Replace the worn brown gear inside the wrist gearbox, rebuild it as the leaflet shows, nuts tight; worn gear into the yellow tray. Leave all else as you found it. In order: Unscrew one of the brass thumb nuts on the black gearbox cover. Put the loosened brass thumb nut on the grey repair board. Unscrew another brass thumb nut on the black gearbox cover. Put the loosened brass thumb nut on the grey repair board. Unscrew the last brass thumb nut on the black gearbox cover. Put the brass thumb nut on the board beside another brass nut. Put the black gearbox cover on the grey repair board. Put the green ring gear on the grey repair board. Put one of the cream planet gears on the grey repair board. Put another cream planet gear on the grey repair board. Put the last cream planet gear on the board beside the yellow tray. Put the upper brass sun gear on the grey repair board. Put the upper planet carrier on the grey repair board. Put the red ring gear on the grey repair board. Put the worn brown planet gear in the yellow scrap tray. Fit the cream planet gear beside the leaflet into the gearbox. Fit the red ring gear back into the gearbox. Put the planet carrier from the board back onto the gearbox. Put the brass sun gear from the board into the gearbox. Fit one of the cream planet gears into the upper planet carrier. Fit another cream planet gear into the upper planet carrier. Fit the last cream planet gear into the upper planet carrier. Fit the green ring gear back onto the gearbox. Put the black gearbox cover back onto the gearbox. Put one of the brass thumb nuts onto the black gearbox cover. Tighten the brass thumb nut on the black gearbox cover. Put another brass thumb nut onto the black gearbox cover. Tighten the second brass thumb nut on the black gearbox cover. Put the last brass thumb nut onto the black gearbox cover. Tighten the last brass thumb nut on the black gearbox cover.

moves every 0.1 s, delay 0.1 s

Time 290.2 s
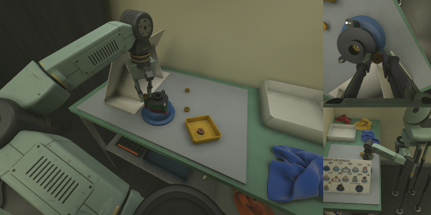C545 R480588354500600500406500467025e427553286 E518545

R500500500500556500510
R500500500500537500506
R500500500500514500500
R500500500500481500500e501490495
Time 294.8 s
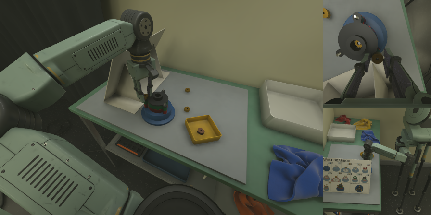C545 R480588354500600500428500430031e428547284 E518545

R500500500500440500500e499503500
R500500500500440500500e500498498
R500500500500441500500e500499499
R500500500500445500490e500497498
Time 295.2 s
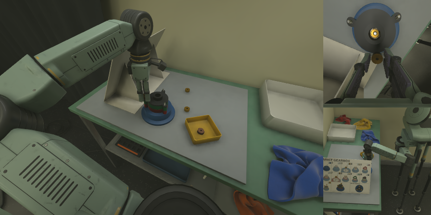C545 R480588354500600500520500402031e428548284 E518545

R500500500500462500500
R500500500500487500500
R500500500500519500500
R500500500500545500500
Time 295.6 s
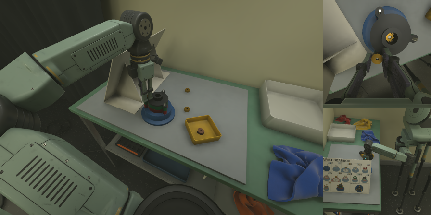C545 R480589355500600500557500418025e428548284 E518545

R500500500500558500500
R500500500500558500500e498510504
R500500500500558500500e499504501
R500500500500559500500e500499499
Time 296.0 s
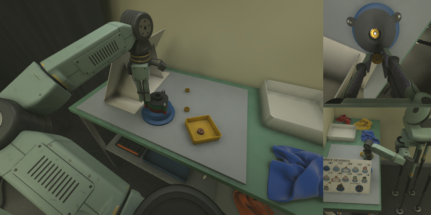C545 R480588354500600500477500403025e427553287 E518545

R500500500500560500500e500497498
R500500500500560500500e500499499
R500500500500559500500e499501499
R500500501500559500500e499502500
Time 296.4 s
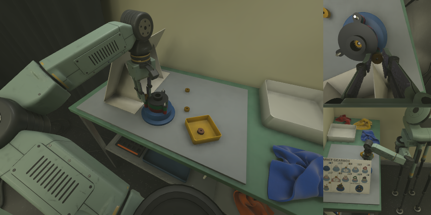C545 R480588354500600500410500457025e427553286 E518545

R500500501500558500500
R500500501500556500510e499504502
R500500501500538500506e500496497
R501500500500515500500
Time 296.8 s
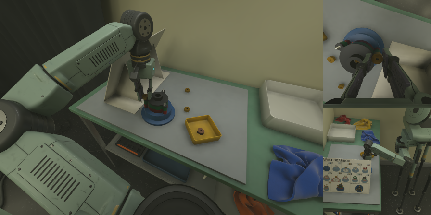C545 R480589354500600500407500536028e427554287 E518545

R500500500500482500500
R500500500500455500500
R500500500500443500500
R500499500501441500500e502489494
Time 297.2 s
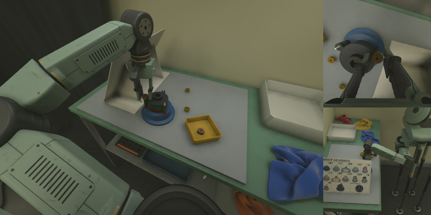C545 R480589354500600499400500501031e428549285 E518545

R499499500501440500500e500497497
R500500500500441499500e500498498
R500501500500440499500e500501500
R500500500500441500500e500499499
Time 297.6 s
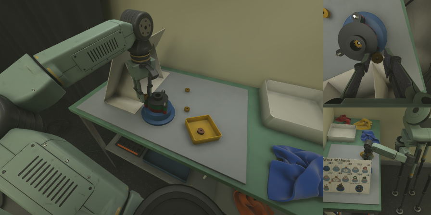C545 R480588354500600500436500423031e428548283 E518545

R500500500500440500500e500502502
R500500500500440500500e500500500
R500500500500441500500e500500500
R500500500500445500483e500500500
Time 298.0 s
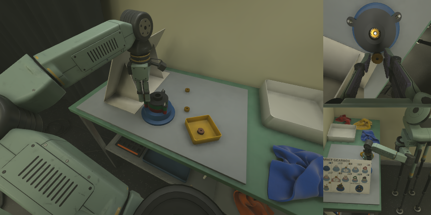C545 R480588354500600500520500402031e428547283 E518545

R500500500500463500500
R500500500500483500500
R500500500500494500500
hold
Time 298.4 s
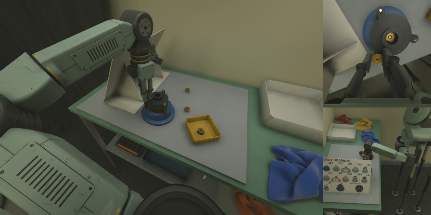C545 R480589355500600500562500422025e428546283 E518545

hold
hold
hold
R500499499500520500500
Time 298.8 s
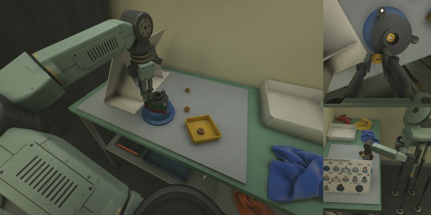C545 R480589355500600500562500422024e428546283 E518545

R500499499500540500500
R500499499500548500500
R500499499500549500500e498511506
R500499499500549500500e499503501
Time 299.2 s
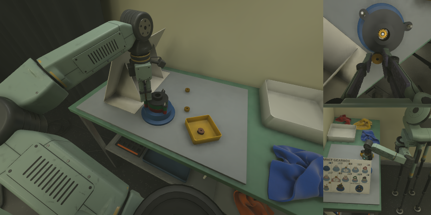C545 R480589354500600500512500401024e427553286 E518545

R500499499500549500500e500502502
R500499500500548500500e500500500
R500499500500547500500
R500499500500543500500e500500500
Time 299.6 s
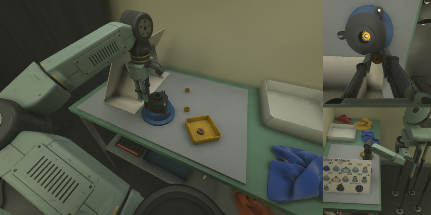C545 R480589354500600500443500418024e427554287 E518545

R500499500500537500500e501494497
R500499500500533500500
R500499500500534500500e500499500
R500499500500534500500e501495498
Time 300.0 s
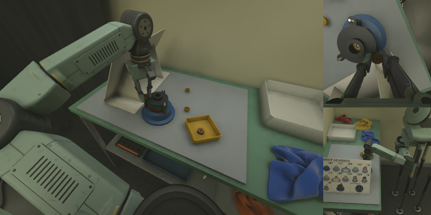C545 R480589354500600500411500454024e427554287 E518545

R500499500500533500500
R500499500500533500500
R500499501500534500500e499508504
R500499501500534500500e500496498
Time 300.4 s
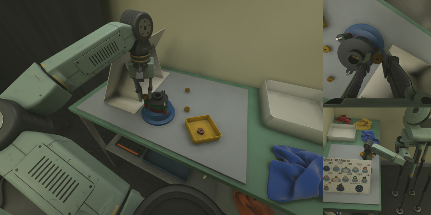C545 R480589354500600500401500510024e427556287 E518545

R500499501500531500500
R500499501500520500500e500499499
hold
hold
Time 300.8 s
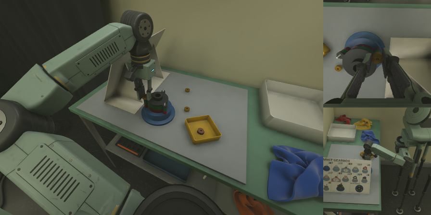C545 R480589354500600499411500545024e427554287 E518545

R500499501501500500500
hold
R500499501500500500510
R500499501500499500507
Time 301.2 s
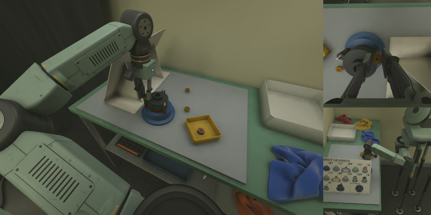C545 R480589354500600500411500545024e427554287 E518545

hold
hold
R500500500501496500500
R500500500500476500500
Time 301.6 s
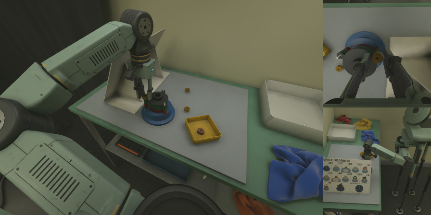C545 R480588354500600500411500545031e427554287 E518545

R500500500500453500500
R500500500500442500500
R500500499500442500500e502488493
R500499500500441500500e501493496
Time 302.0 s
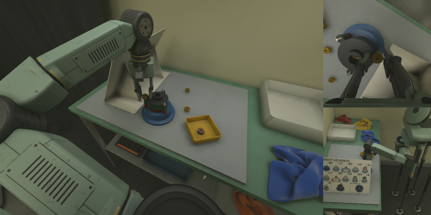C545 R480588354500600500402500478031e428548284 E518545

R500500500500440499500e499499498
R500500500500442500500e499501500
R500500500500442500500e500501500
R500500500500440500500e499505502
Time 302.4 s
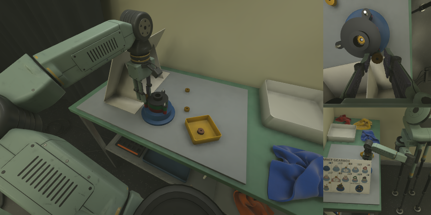C545 R480588354500600500455500411031e428548284 E518545

R500500500500440500500e499503501
R500500500500441500500e500500500
R500500500500445500483
R500500500500461500500e501495498
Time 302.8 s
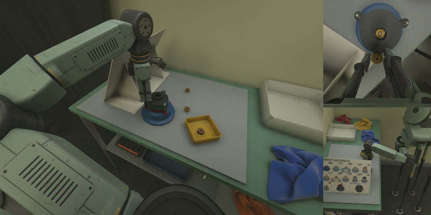C545 R480588354500600500540500408031e428547283 E518545

R500500500500483500500
R501500499500495500500e499505503
hold
hold
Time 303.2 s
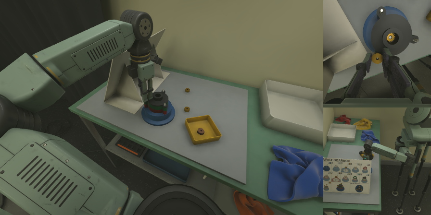C545 R480588354500600500562500422025e428548284 E518545

hold
R501500499500515500500
R501500499500530500500
R501500499500537500500
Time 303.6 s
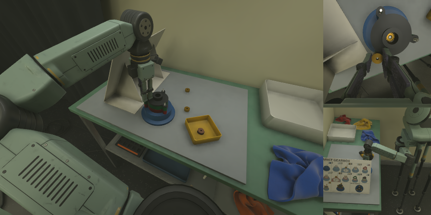C545 R480588354500600500556500417024e428549284 E518545

R501500499500538500500
R501500499499537500500e499504502
R500500499499536500500e501497499
R500500499500528500500
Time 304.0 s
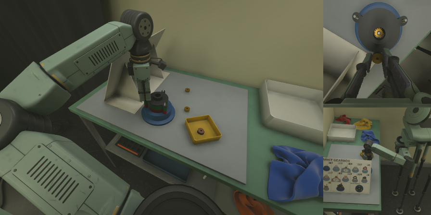C545 R480589354500600500507500400024e427553286 E518545

R500500499500519500500
R501500499499515500500
R500500500500498500500
hold
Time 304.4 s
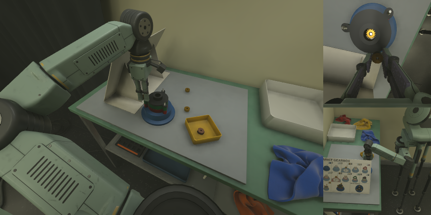C545 R480588354500600500476500403024e427553286 E518545

hold
hold
hold
R500500500500500500510
R500500500500500500509
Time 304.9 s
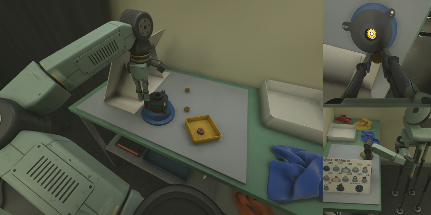C545 R480588355500600500482500402025e427553286 E518545

hold
hold
R500499500
R500490500
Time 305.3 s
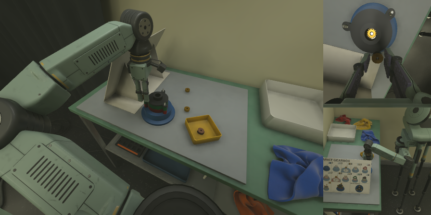C545 R480588355500600500482500402033e427553286 E518545

R501480500
R508479506500494500500
R517485513500487500505
R528493521500478500500
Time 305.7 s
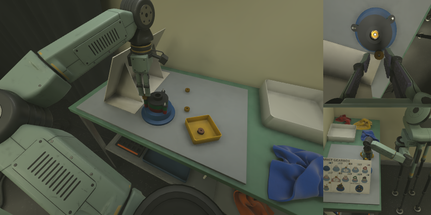C545 R484581357500600500491500400034e431548290 E518545

R537498528500471500500
R541505532501468500500
R541510532501467500500e531495533
R540515532501467500500e530507536
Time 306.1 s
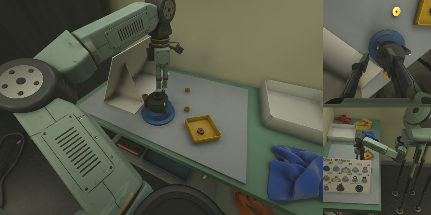C545 R500582370500600500536500407038e444542303 E518545

R541520533501467500500
R542524532501467499500
R542525532501467499500
R541525532501467500500
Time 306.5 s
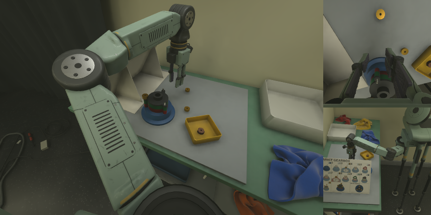C545 R518591384500600500576500435038e459545317 E518545

R541524532501468500500
R534519526501474500500
R525513519502480500500
R513507511502488500500
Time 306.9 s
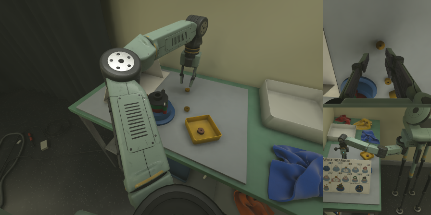C545 R532599395499600500595501469038e475548326 E518545

R504503504
hold
hold
R500509500500500499500
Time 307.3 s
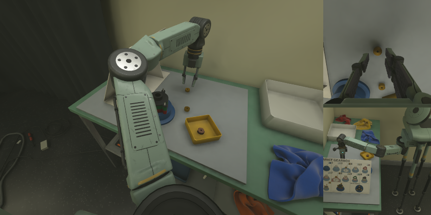C545 R533599396499600501596501473038e476548327 E518545

R501518500
R500522500
R500519500
R500516500
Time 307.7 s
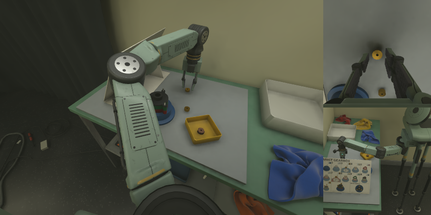C545 R534608396500600501596500473038e474552328 E518545

R500511500
R500506500
hold
hold
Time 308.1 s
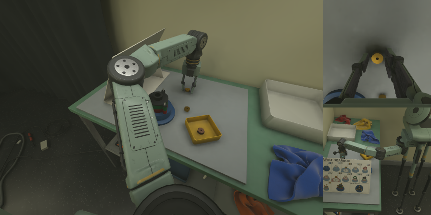C545 R534611396500600501596500473038e473553328 E518545

R500500500500501500479
hold
hold
hold
hold
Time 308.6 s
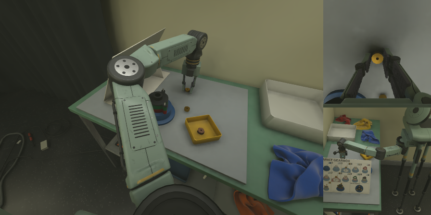C545 R534611396500600501596500472025e473553328 E518545

hold
hold
hold
hold
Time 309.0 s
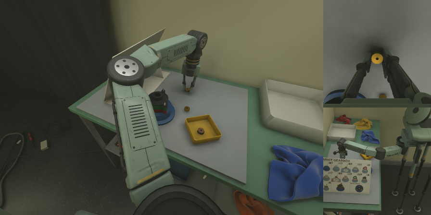C545 R534611396500600501596500472024e473553328 E518545

hold
R497490495500493500500
R494479489500485500500
R487472480500476500500e481490488
R481471471499471499500e472492484
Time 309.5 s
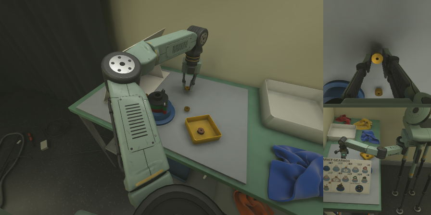C545 R532605393500600501599500487024e472550326 E518545

R474470462499468499500e464492478
R469468453499467500500e460488470
R467471449498467500500e459492467
R466473448498467500500e461490462
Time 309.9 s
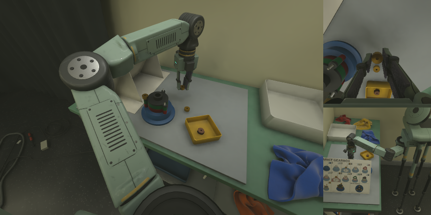C545 R519591372501600502592499540024e452545312 E518545

R465477447498466500500e463491459
R467482449498467500500e466497461
R473490457498467500500e471506469
R478497467498468500500e478508476
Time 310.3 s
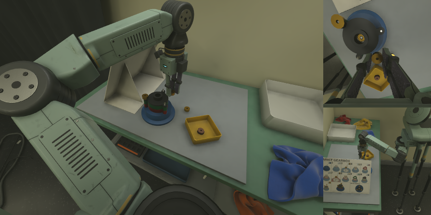C545 R505583351501600502562498579024e437544296 E518545

R484501477498473500500e485503480
R491503485499481500500
R496502494499490500500
R499501499
